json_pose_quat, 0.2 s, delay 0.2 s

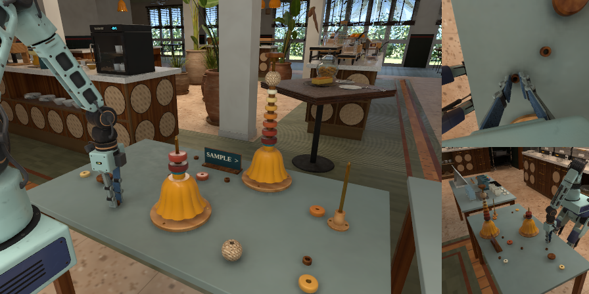R 418 186 23, 0 0 -100, 96 27 0, 21. Base. Camera -106 -493 524, 81 44 -38, 48 -88 0
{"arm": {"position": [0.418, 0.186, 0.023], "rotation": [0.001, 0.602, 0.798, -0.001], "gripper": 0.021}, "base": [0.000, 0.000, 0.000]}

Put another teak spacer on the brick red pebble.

{"arm": {"position": [0.419, 0.185, 0.026], "gripper": 0.011}}
